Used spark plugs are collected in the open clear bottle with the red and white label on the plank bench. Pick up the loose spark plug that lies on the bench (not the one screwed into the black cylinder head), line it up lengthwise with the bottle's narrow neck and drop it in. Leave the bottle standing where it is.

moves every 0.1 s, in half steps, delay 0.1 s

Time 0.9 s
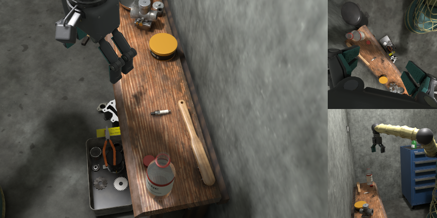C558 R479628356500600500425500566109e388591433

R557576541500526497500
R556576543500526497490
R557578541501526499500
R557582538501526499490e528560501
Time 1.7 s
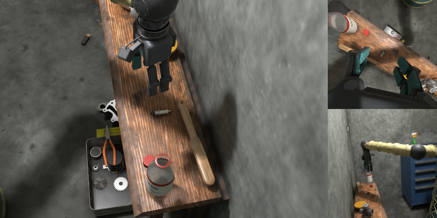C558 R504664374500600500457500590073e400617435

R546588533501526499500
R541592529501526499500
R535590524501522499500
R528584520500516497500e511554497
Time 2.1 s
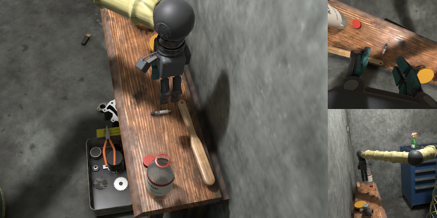C558 R514684380499600500475500597069e405628434

R518574516500510497500
R510562509
R506544505
R501530501
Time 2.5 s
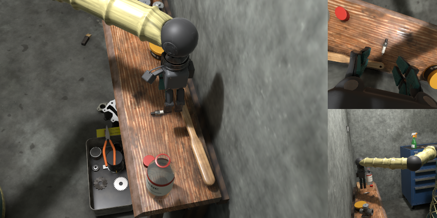C558 R518700383500600500481500598069e407637433

R500514500
R499504499
hold
hold
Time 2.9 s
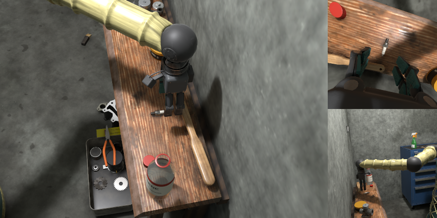C558 R518703383500600500481500598069e407639433

hold
hold
hold
R499496501
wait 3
R501510501
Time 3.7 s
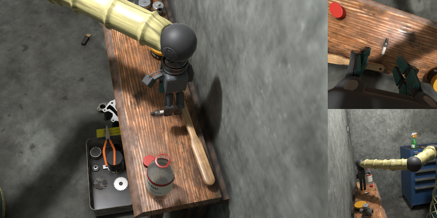C558 R518702383501600500481500598069e407639433

R501522501500500500489
R501538501500498500500
R503546500500496500480
R503542500e503528497
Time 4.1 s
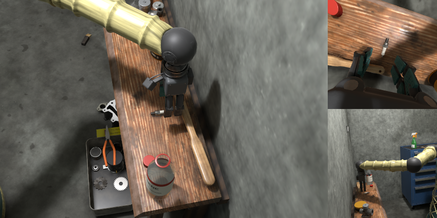C558 R518707383500600500481500598058e407642433

R501534501500498500488e503524497
R499524501e497516500
R499514501
hold
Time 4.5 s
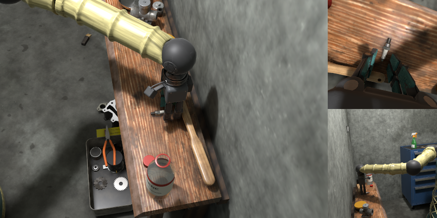C558 R519715384500600500479500598037e408646432

hold
R499498499500500500463
hold
hold
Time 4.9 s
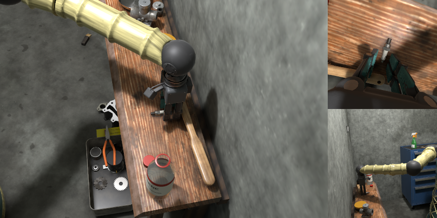C558 R518716384500600500479500598025e408647432

hold
hold
hold
R500484500
R499466499
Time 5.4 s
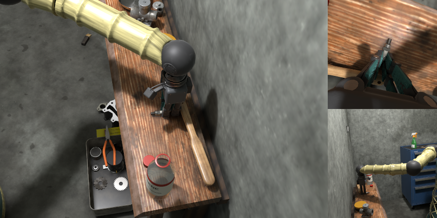C558 R518716383500600500479500598009e408647432

R497440494501500493500
R497422489504500487500
R496418483505500477500e473464518
R498426479507500469500e464474522
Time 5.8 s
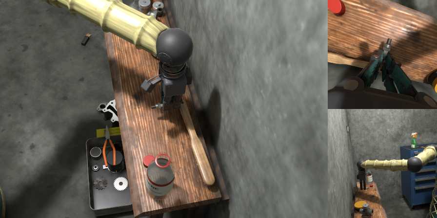C558 R518702382507600502479500598009e406640434

R496432478508498464500e461476522
R496434472507498463500e463478520
R496436469508498461500e464480519
R494438468508496461500e471484514
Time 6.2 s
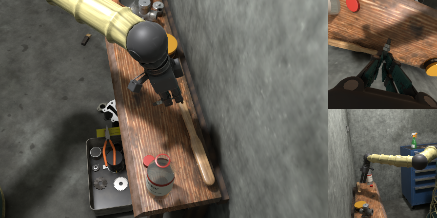C558 R518687376534594508478500597009e398634438

R494442462508496464500e481490509
R494442459508498464500
R494444456509498463500
R492446455509498463500e499492499
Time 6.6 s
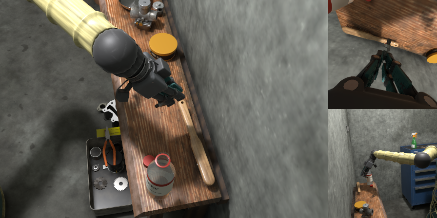C558 R517674368559580515475500597009e393631440

R493448451509496463500e510504495
R493452448509496463500e518508492
R492454447511498464500e524506489
R489460444511498464500
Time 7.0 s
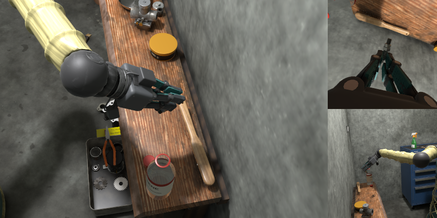C558 R515662356578559522473500596009e395630440

R490462442511496464500
R490466440512496463500e546514477
R490470437512496463500e552518472
R490476437512496463500e558518466
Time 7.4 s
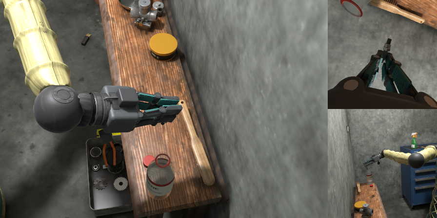C558 R513654344590534527471500596009e403632436

R490482437511496464500
R488490438510498468500
R490500442510498474500e557512458
R490508451507498480500
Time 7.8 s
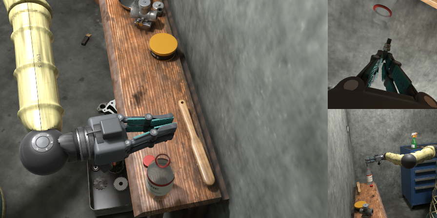C558 R510651331595510530470501595009e415634428

R494514465
R498516482501500496500
R498510496501500499500
R499502499
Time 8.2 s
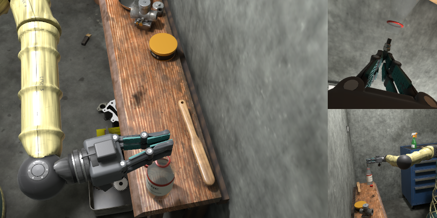C558 R509654323595500531469500595009e423637421

hold
hold
R497504500
R494510500
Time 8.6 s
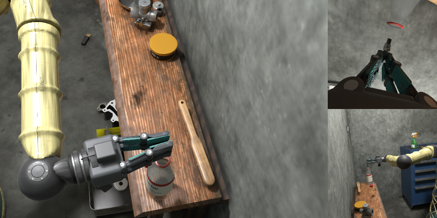C558 R509654323595500531469500595009e423637421

R494516500
R496522502
R499522501
R500518500e500520500
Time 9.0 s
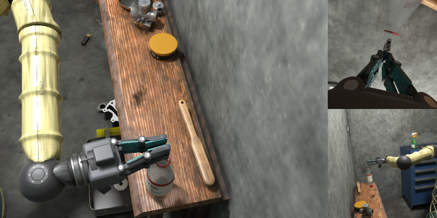C558 R508658323595500531469500595009e423639421

R499512499
R499508501
hold
hold
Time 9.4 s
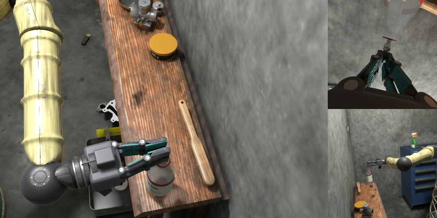C558 R508661323595500531469500595009e423641421

hold
R499498499500500500527
hold
hold
R500500500
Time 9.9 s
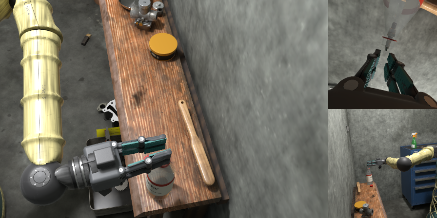C558 R508661323595500531469500595021e423641421

R496494499
R487480496
R464468489
R435464479e507488493
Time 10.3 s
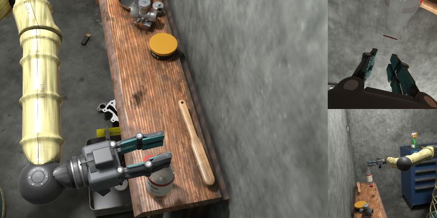C558 R507659323595500531469500595037e423640421

R415468472e512496487
R408474471e518498484
R420482476e519498482
R450490484e518500484
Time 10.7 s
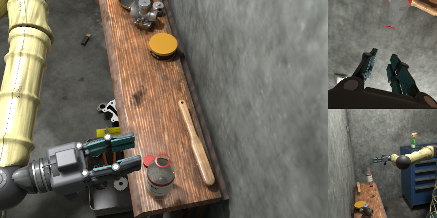C558 R490652317595500531469500595037e425638419

R478496491e511502491
Re507502493
hold
hold
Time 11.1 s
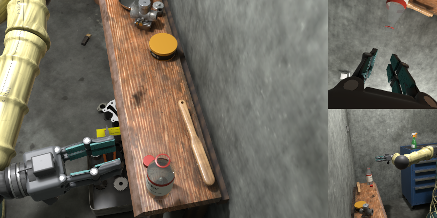C558 R484651315595500531469500595037e428638417

hold
hold
hold
hold
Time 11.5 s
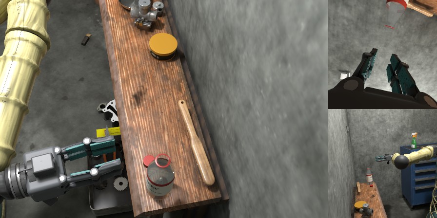C558 R484651315595500531469500595037e428638417

hold
hold
hold
hold
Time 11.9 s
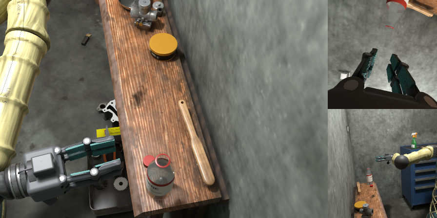C558 R484651315595500531469500595037e428638417

hold
hold
hold
hold
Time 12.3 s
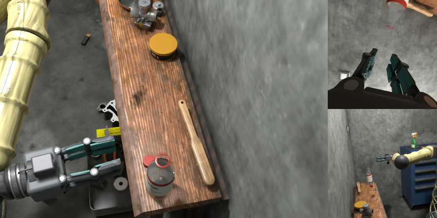C558 R484651315595500531469500595037e428638417

hold
hold
hold
hold
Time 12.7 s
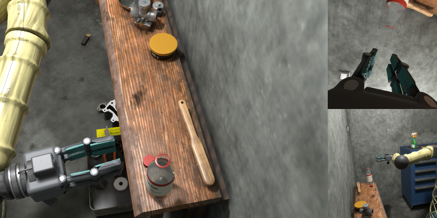C558 R484651315595500531469500595037e428638417

done
